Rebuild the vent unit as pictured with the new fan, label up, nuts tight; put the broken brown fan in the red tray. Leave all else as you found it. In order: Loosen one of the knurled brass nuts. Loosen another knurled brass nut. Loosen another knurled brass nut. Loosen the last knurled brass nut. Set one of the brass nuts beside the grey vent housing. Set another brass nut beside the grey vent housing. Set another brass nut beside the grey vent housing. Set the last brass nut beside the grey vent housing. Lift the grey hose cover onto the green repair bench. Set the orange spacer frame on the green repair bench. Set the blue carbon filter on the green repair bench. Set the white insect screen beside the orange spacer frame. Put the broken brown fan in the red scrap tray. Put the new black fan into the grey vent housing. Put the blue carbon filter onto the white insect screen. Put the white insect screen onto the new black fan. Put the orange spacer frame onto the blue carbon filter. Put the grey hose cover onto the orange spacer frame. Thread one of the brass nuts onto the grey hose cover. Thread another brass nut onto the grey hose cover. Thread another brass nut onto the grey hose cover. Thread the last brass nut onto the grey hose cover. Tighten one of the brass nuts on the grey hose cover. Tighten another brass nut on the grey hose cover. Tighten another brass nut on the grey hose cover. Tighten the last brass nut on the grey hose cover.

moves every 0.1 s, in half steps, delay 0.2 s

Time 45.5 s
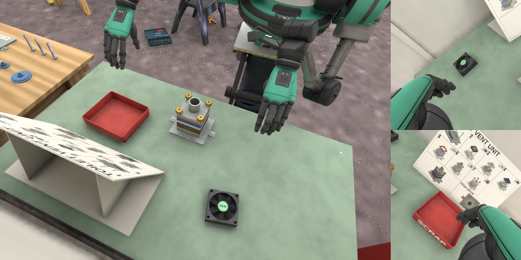C552 R451606404500600499469499405096t515488623i521606624m504606625r487607622l472604602e482520499 L554612350501600501530499595096t515512623i521394624m504394625r487393622l472396602e619622391

hold
R500506500e497518506 L500506500e495510507
R500522500e493548513 L500522500e486530516
R500538500502500499500e494568514 L500540500502500499500e478550523
R501544497e498570510 L499544498e473558525
R501538497e505562509 L499536498e469554523
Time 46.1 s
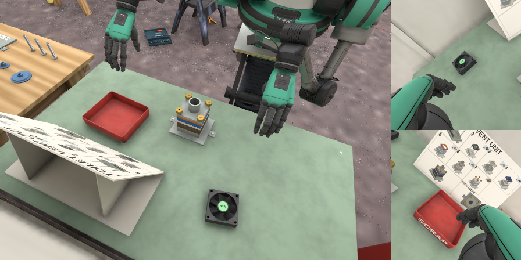C552 R451611404500600500469500405096t515488623i521606624m504606625r487607622l472604602e481529501 L554617351501600501530498595096t515512623i521394624m504394625r487393622l472396602e617627395

R500520500498500501500e507544510 L500520500498500501500e474538520
Re505522509 L501504502e483516515
R502496504 Le494500510
hold
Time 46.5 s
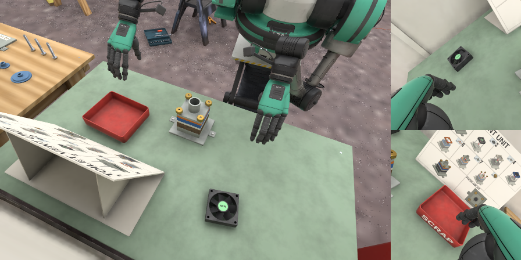C552 R451616404500600499469499405096t515488623i521606624m504606625r487607622l472604602e482538503 L554622350500600501530499595096t515512623i521394624m504394625r487393622l472396602e611636399

hold
hold
L500500500
L496496502499504498500
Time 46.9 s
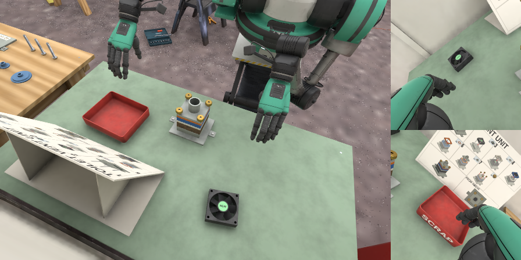C552 R451616404500600499469499405096t515488623i521606624m504606625r487607622l472604602e481538503 L554622350501600501530499595096t515512623i521394624m504394625r487393622l472396602e611635399

L490492503496510497500
L479488504494518497500e503492476
L471484504493528495500e506486463
L464480505491536491500e506480454
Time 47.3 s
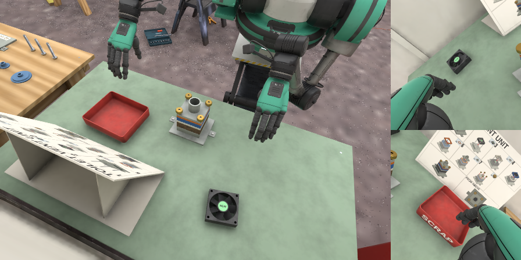C552 R451616404500600499469499405096t515488623i521606624m504606625r487607622l472604602e481538503 L553621351502600499535500593096t515512623i521394624m504394625r487393622l472396602e611635399

L460478509490542489500e505474448
L460478514488546486500e508468442
L460480514486552482500e509460435
L464482514486556478500e512452431
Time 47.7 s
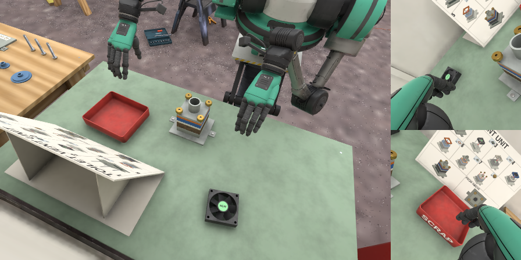C552 R451616404500600499469499405096t515488623i521606624m504606625r487607622l472604602e481538503 L544616352509599489564503577096t515512623i521394624m504394625r487393622l472396602e612629385

L472488512488558472500e514442427
L482490509489558470500e519432427
L494492505492556466500e521422428
L505494497494552463500e523412432
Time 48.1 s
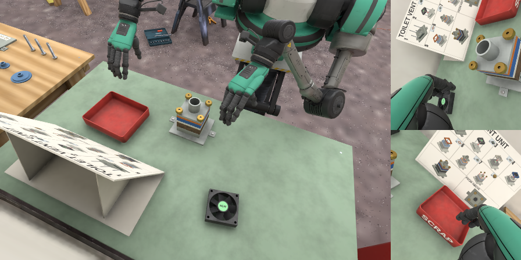C552 R451616404500600499469499405096t515488623i521606624m504606625r487607622l472604602e481538503 L538613354521594472590492543096t515512623i521394624m504394625r487393622l472396602e615616370

L519492488498548461500e527404439
L531488482502544461500e531398446
L542480476507538461500e535394455
L551472472510530463500e538390465
